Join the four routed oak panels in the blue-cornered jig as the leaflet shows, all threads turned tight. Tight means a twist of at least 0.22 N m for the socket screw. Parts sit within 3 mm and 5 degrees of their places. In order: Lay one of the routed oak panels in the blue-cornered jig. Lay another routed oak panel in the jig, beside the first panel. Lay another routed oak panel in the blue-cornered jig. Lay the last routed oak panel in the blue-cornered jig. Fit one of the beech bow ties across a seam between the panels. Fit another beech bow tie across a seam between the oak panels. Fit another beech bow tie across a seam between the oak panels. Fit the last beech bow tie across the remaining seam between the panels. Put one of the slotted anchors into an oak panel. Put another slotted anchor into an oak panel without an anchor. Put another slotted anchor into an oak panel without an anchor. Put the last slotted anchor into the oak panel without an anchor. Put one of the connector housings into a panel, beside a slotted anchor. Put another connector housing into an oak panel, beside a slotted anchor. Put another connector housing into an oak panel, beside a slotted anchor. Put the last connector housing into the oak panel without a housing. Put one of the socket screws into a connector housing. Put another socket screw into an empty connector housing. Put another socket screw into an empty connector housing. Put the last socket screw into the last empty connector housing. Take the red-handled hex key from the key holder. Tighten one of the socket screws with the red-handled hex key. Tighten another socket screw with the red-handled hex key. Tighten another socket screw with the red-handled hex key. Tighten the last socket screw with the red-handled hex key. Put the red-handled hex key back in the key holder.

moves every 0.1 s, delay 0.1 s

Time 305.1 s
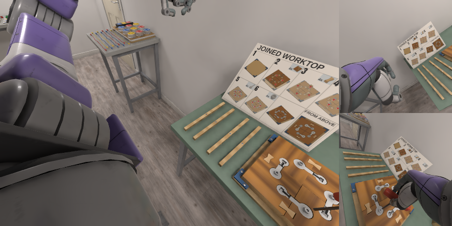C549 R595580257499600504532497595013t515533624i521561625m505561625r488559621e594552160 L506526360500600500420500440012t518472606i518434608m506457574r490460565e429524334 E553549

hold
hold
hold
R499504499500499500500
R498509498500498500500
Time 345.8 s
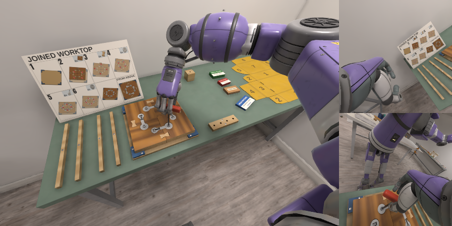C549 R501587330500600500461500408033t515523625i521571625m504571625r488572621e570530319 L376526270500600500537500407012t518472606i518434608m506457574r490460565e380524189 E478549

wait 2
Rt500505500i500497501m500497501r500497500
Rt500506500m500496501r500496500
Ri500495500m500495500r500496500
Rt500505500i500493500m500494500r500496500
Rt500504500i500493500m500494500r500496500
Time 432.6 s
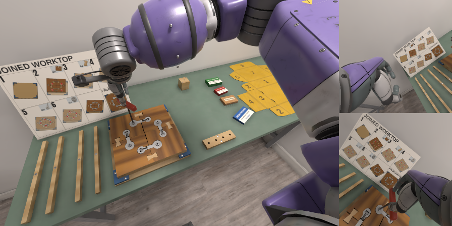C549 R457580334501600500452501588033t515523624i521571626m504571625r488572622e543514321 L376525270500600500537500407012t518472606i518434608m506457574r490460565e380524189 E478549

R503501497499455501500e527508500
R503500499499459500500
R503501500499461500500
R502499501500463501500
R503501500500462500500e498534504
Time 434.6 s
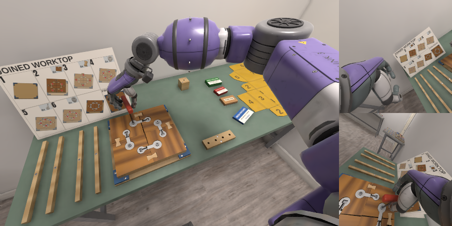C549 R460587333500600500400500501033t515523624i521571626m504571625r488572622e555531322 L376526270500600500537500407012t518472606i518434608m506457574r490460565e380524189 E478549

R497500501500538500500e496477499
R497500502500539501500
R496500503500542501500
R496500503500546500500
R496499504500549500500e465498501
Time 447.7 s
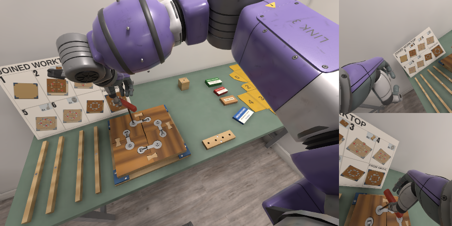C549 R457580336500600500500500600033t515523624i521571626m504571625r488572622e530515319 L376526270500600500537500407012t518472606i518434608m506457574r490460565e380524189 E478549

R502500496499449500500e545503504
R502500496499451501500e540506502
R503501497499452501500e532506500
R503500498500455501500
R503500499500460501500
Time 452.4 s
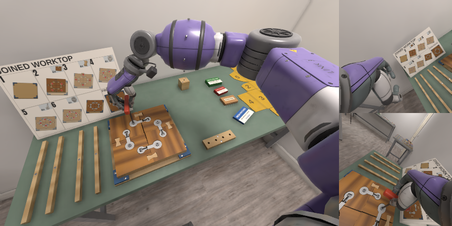C549 R460586332501600500401501483012t515532624i522558625m505558625r488558622e554535322 L376525270500600500537500407012t518472606i518434608m506457574r490460565e380524190 E478549

R497502500500528501500
R498502501500526500500i498477489r501489495
R498502502500522500500
R499502502500517500500t510542479i499479489
R499502502500512500500
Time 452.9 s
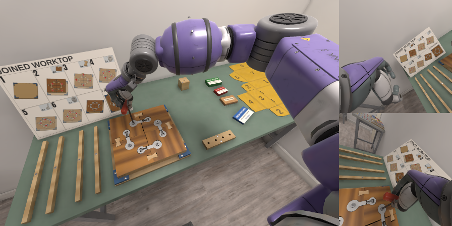C549 R458587333500600500406500533012t509530624i521554625m505559625r488563623e556529322 L376526270500600500537500407012t518472606i518434608m506457574r490460565e380524190 E478549

Rt513543479i498481491r500487495
hold
hold
Rt514543478i498481490
R501502501499494499500
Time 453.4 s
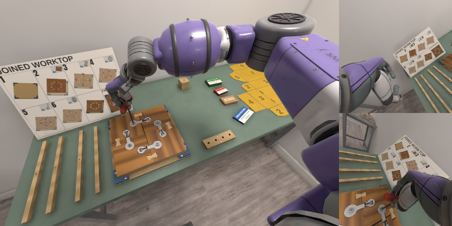C549 R458587333499600500409499542012t509530624i522554625m505559625r488563623e555529322 L376526270500600500537500407012t518472606i518434608m506457574r490460565e380524189 E478549

R503501500499481499500
R504501501500471500500t515543478i500479489m500491496r501489495
R503501501500467500500
R503501501500468500500i500476488r501493497
R502501500500475500500t507541479i498474487r500497499e493507501
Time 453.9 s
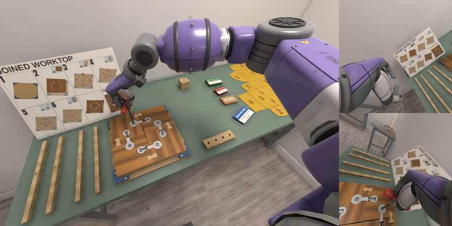C549 R459587332500600500400500504012t517532624i521558626m504558625r488557620e556532322 L376526270500600500537500407012t518472606i518434608m506457574r490460565e380524189 E478549

R502501500500484500500t504540479i498472486
R501501500500493500500
hold
hold
R500501501501498499500t502539479
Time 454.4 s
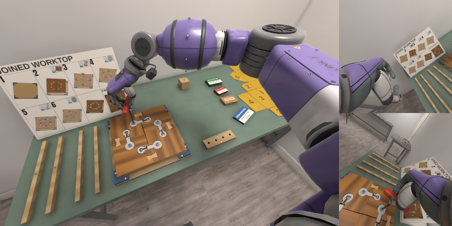C549 R460587332500600499402499479011t519532624i521559626m504557624r488555620e554534322 L376525270500600500537500407012t518472606i518434608m506457574r490460565e380524189 E478549

R501501501501497499500
R501500501500497500500
R501498501500497500500
R500497500500497500500
R500495500500497500500t502539479i498471485
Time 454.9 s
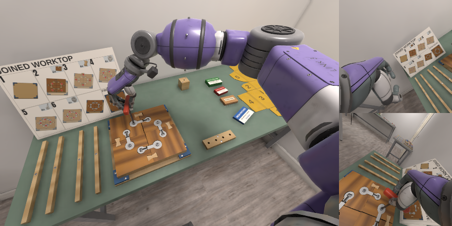C549 R460586332500600500403500474011t518532624i521559626m504558624r488556620e554534322 L376525270500600500537500407012t518472606i518434608m506457574r490460565e380524189 E478549

R500495500500497500500
R500496500500498500500
Rt501539479
hold
hold
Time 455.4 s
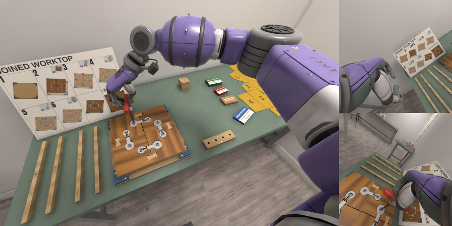C549 R460584332500600500404500470012t518532624i522559626m504558625r487557620e553534322 L376525270500600500537500407012t518472606i518434608m506457574r490460565e380524189 E478549

R500501500500499500500
R500502500
R500501500500498500500
R500500500500496500500
R500500500500496500500
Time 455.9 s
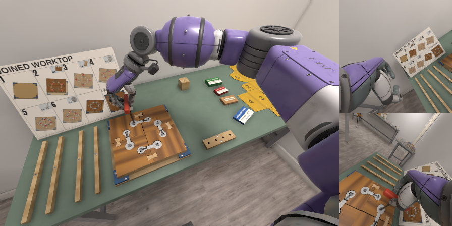C549 R460585332500600500405500469012t517532624i522559626m504558625r487558621e553534322 L376525270500600500537500407012t518472606i518434608m506457574r490460565e380524189 E478549

R500500500500496500500
hold
Rt501539480r501497499
hold
hold
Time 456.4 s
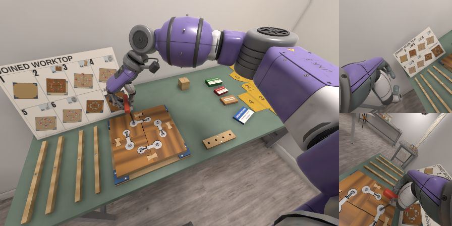C549 R460585332500600500407500463012t517532624i522559626m504559625r487558621e552535322 L376525270500600500537500407012t518472606i518434608m506457574r490460565e380524189 E478549

hold
R501493500500501500500t501533485i497476489m500492497r500497499
R502486500500503500500t500528488i497479490m500494497
R506482501500509500500t499525491i498481492m500495498r500498499
R510482502500517500500t499523492i496483493m500496498e519483498
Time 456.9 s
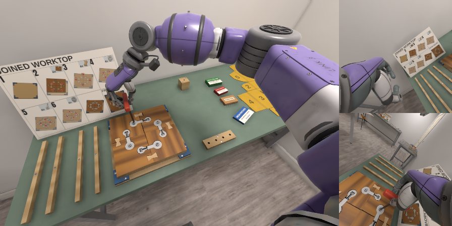C549 R461582332500600500406500465012t516532624i524558626m504559625r488559621e553534322 L376525270500600500537500407012t518472606i518434608m506457574r490460565e380524189 E478549

R515483502499525500500t500523492i495486494m500497499e525479496
R519483502499530500500t501522493i497487495r501497499
R520483502499533500500t502521493m500498499
R520483503499534500500t502520494r500498500
R521483503499535500500i498487495
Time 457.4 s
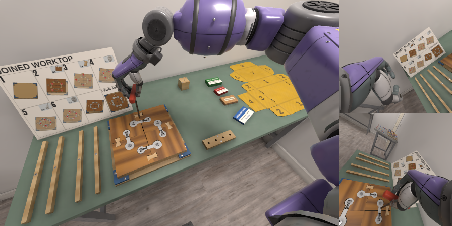C549 R469573334500600499401500512013t513530625i522557625m504559625r488560621e566523319 L376525270500600500537500407012t518472606i518434608m506457574r490460565e380524189 E478549

R521483502499535500500t502519494
R520483502499534500500r501496499e511484493
R519484503499533500500e507484494
R517489503499529501500t503518494e504487495
R513494502500523501500r500497499e502491497
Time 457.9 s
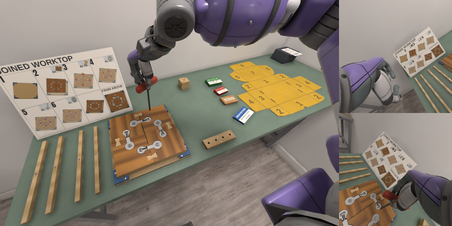C549 R480564335499600498428500569014t514530625i522557626m504560625r488560622e575515315 L376526270500600500537500407012t518472606i518434608m506457574r490460565e380524189 E478549

R508504501500514500500e500499500
R503511500i498487495
R500509500500501499500
R500503500
hold
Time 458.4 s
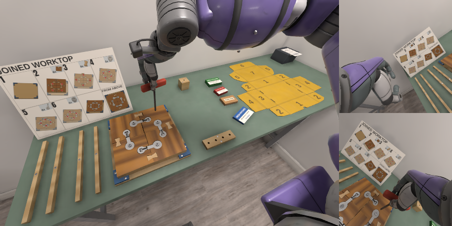C549 R484566336498600499445500584014t514530624i521558626m504559625r488559622e575514315 L376526270500600500537500407012t518472606i518434608m506457574r490460565e380524189 E478549

hold
hold
R500504500500502500500
R499508499500505500500
R499514499501507499500
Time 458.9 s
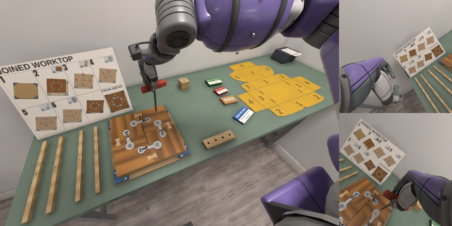C549 R484567336498600499447500585014t514530624i520558626m504559625r488559622e575515315 L376526270500600500537500407012t518472606i518434608m506457574r490460565e380524189 E478549

R499520499502509499500
R499523499503510499500
R499521499503510499500
R499517498501508499500
R500511499501505499500
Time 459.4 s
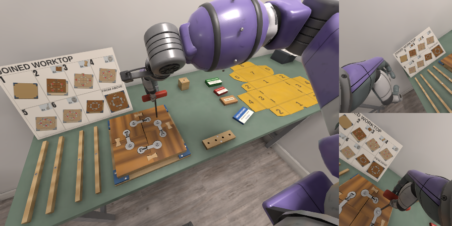C549 R484576335500600503461497592014t514530624i520558626m504559625r488559622e569519318 L376526270500600500537500407012t518472606i518434608m506457574r490460565e380524189 E478549

R500505500
R500501500500501500500
hold
R500500500
hold
Rt503518495m500499500r500499500
hold
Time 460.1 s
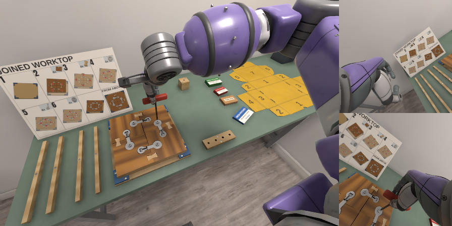C549 R484580335500600503466497594014t514530624i520558626m504559625r488559622e567520319 L376526270500600500537500407012t518472606i518434608m506457574r490460565e380524189 E478549

hold
R500503500500498500500e501499500
R500507500500497500500e502501500
R500509500500498500500e501503500
R500508501
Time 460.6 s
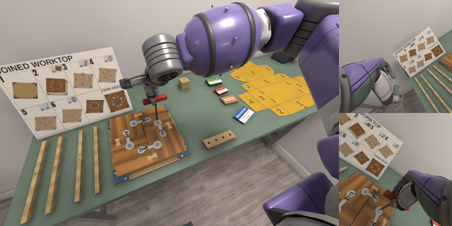C549 R484581335500600503464497593014t514530625i520558626m504560625r488560622e567520318 L376525269500600500537500407012t518472606i518434608m506457574r490460565e380524189 E478549

R500508500
R500507499
R500504500
R500504500
R500504500
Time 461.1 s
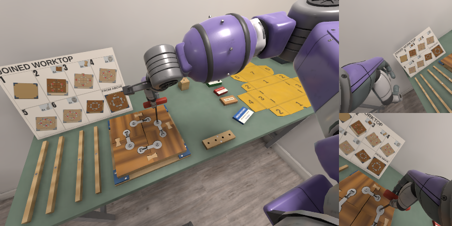C549 R484585335500600503463497593014t514530625i520558626m504560625r488560622e567522319 L376526270500600500537500407012t518472606i518434608m506457574r490460565e380524189 E478549

hold
hold
R501499500
R501494500
R501488500
R501484500
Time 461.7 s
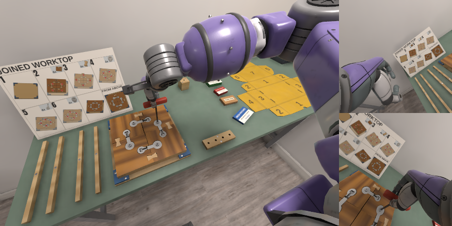C549 R484584335500600503463497593014t514530625i520558626m504560625r488560622e567522319 L376526270500600500537500407012t518472606i518434608m506457574r490460565e380524189 E478549

R501489499
hold
hold
hold
hold
R499504501t504517495r500498499
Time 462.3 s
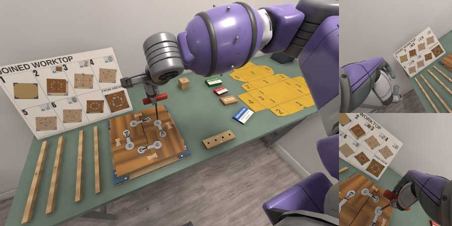C549 R484580335500600503463497593014t514530625i520558626m504560625r488560622e568520318 L376526270500600500537500407012t518472606i518434608m506457574r490460565e380524189 E478549

R499508501500499500500
R499509501
R500508500
R500507500
R500506499
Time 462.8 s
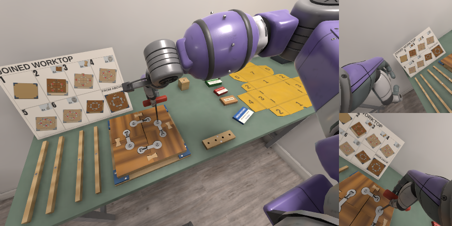C549 R484583335500600503462497593014t515530625i520558626m504559625r488559621e567522319 L376526270500600500537500407012t518472606i518434608m506457574r490460565e380524189 E478549

R500505500e498498500
R500504500e498498500
R500503500
hold
hold
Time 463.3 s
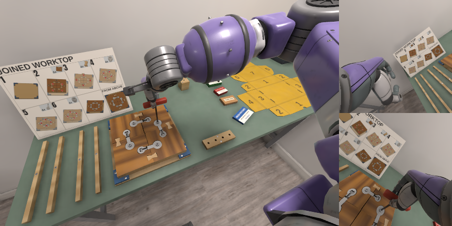C549 R483585336500600504462497593014t515530625i520558626m504559625r488559621e567522319 L376526270500600500537500407012t518472606i518434608m506457574r490460565e380524189 E478549

R501501500
R501499500500503500500
R501499502500515500500
R500500503500525500500
R499501502500519500500
R499503501500507499500
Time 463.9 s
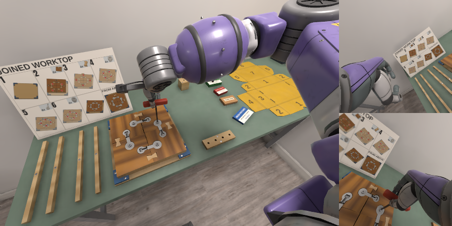C549 R484585336501600503482497598014t515530625i520558626m504559625r488559621e562522320 L376526270500600500537500407012t518472606i518434608m506457574r490460565e380524189 E478549

hold
Rt502517495m500498499r500500501
hold
hold
R501501500r500497499
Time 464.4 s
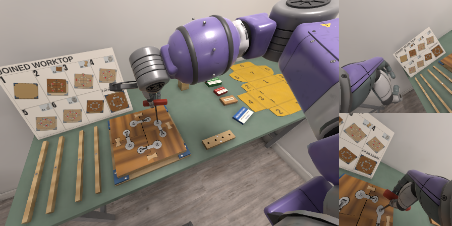C549 R483585336501600503488497599013t515530625i520558626m504559625r487559622e559523321 L376526270500600500537500407012t518472606i518434608m506457574r490460565e380524189 E478549

R501499500500497500500
R501499499500485500500e516498497
R501499497500473500500
R501499496500467500500e531499492
R501499497500468501500e529498490
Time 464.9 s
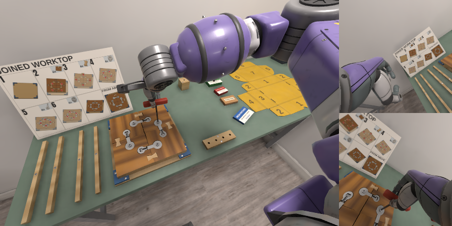C549 R484584335501600503467497594014t515530625i520558626m504559625r487559622e566522319 L376526270500600500537500407012t518472606i518434608m506457574r490460565e380524189 E478549

R501502498500479501500
R500503499
hold
hold
hold
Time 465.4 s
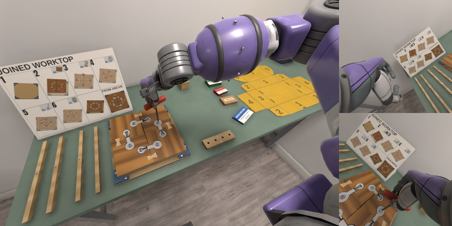C549 R484585335499600504440496580013t515530625i520558626m504559625r487558622e574523317 L376526270500600500537500407012t518472606i518434608m506457574r490460565e380525189 E478549

hold
R501501500
R500497500500498500500
R501496499500486500500
R502498498500475500500
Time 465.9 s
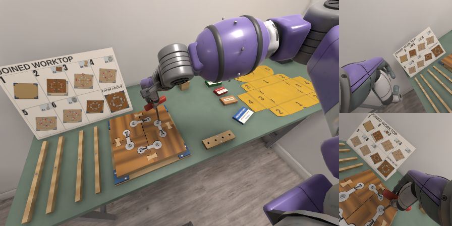C549 R484585334499600503439497579014t515530625i520558626m504559625r487558622e574522316 L376526270500600500537500407012t518472606i518434608m506457574r490460565e380524189 E478549

R502501499500481500500
R500503500
R499503500
hold
R501503500
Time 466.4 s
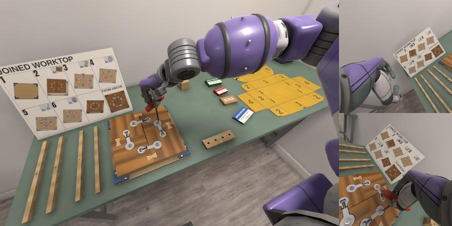C549 R484585334498600503421497561013t515530625i520558626m504559625r487558622e578523315 L376526270500600500537500407012t518472606i518434608m506457574r490460565e380524189 E478549

hold
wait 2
R501499500
R501495500500501500500
R500494501500506500500
R500494501500512500500
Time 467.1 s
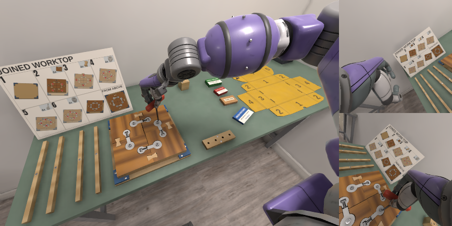C549 R484584334498600503421497562014t515530625i520558626m504559625r487558622e579522314 L376526270500600500537500407012t518472606i518434608m506457574r490460565e380524189 E478549

R499496501500515500500e490496504
R499496501500516500500e489493504
R499496502500517500500
R499496502500517500500
R499498501500517499500
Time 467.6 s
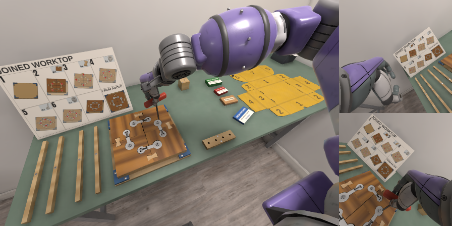C549 R484581335499600503441497581014t515530625i520558626m504559625r487558622e574520316 L376526270500600500537500407012t518472606i518434608m506457574r490460565e380524189 E478549

R499496501500517500500
R499496502500517500500
R500497502500516500500
R500498501500513499500
R500498500500509499500
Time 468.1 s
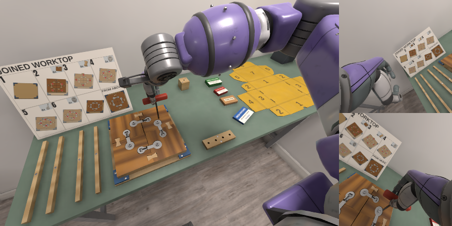C549 R484580335500600503469497595014t515530625i520558626m504559625r487558622e566519319 L376526270500600500537500407012t518472606i518434608m506457574r490460565e380524189 E478549

R499499500500504500500
hold
hold
hold
hold
R500499500500499501500
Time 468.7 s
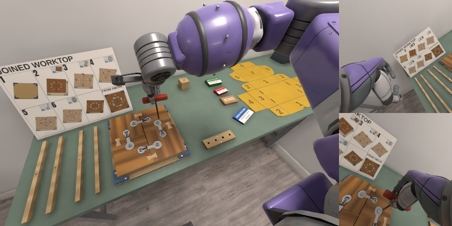C549 R484580336501600503477497597014t515530625i520558626m504559625r487558622e563519319 L376526270500600500537500407012t518472606i518434608m506457574r490460565e380524189 E478549

R500499500499498503500
R500500501498498503500
R500500501498498503500
Rt501517495m500499500
hold
